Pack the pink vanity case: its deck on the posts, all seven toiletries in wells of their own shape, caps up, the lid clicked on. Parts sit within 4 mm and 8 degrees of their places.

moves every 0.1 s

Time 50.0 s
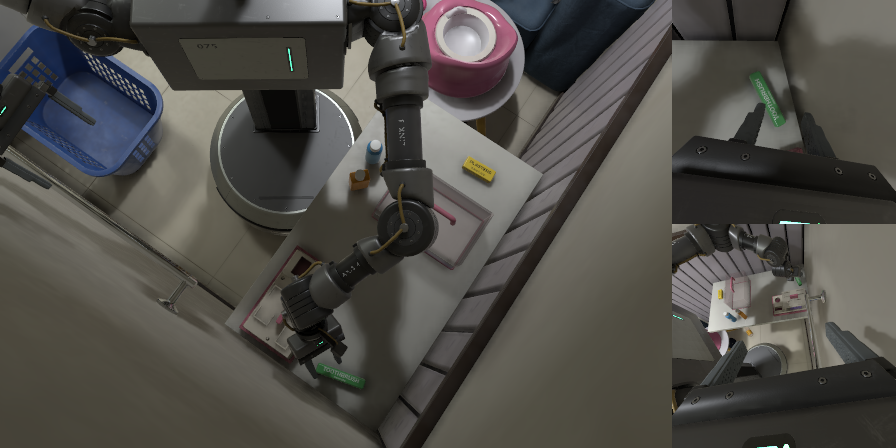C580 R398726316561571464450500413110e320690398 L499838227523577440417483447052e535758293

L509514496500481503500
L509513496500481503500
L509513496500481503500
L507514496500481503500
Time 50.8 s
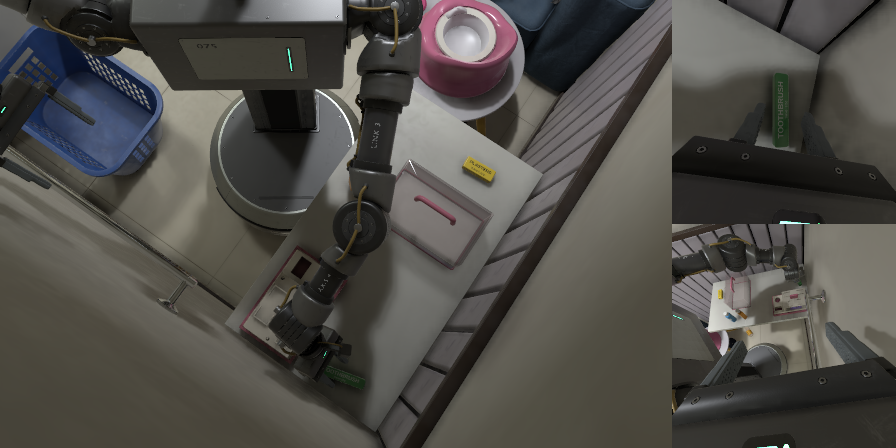C580 R398727316561571464450500413110e320690398 L506850223542579455450478416052e516769296

L503504498500499500500
hold
hold
hold
L502504499
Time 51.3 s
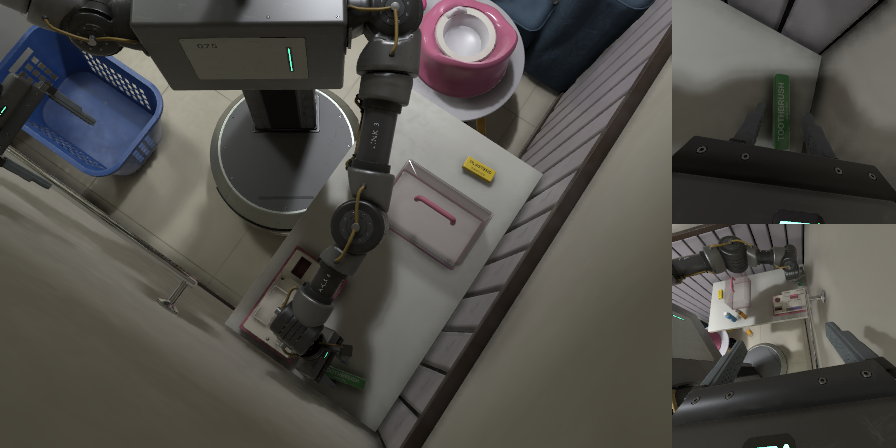C580 R398726316561571464450500413110e320690398 L506851223541579455450478416052e515770296

L504509497
L505513496500500501500
L504513495
L504510496
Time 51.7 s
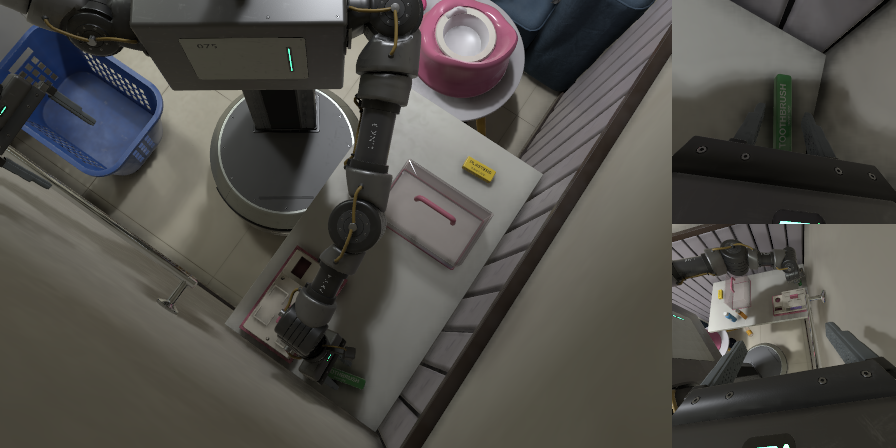C580 R398726316561571464450500413110e320690398 L508854221541579455451477416052e513772297

L503507497
hold
hold
hold
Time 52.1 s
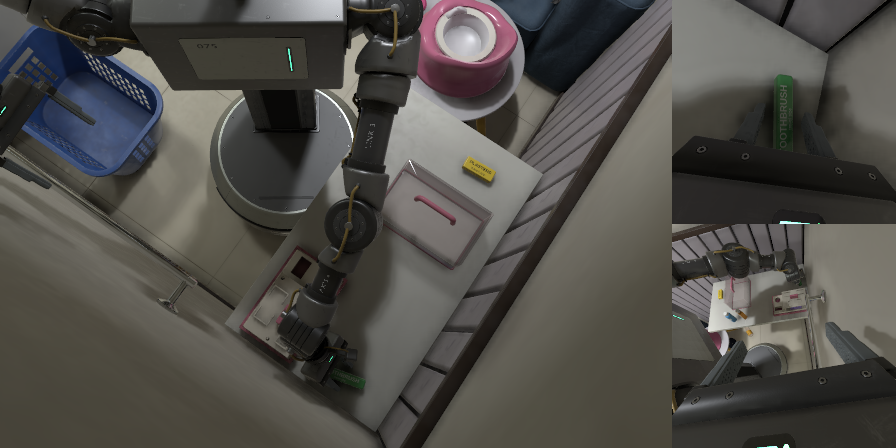C580 R398726316561571464450500413110e320690398 L509857220541579455451477416052e512774298

hold
L500500499500500500460
L500500500500500500460
L500500500500500500460
hold
